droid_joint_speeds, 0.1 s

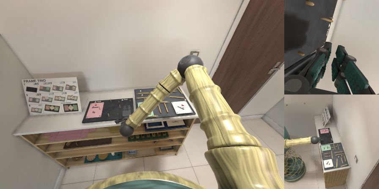R joints 101 13 44 121 10 94 -134, 720 18 95, 96 -3 -26, 26 0 96, 13. Torso joints 721. Base. Head -9 40. Camera 134 -13 728, 75 -11 -65, -15 -99 0

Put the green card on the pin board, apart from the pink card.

[0.16, 0.38, -0.28, 0.20, -0.28, -0.18, 0.08, 0.88, -0.012, 0.000, 0.000, 0.00, 0.00, 0.00]
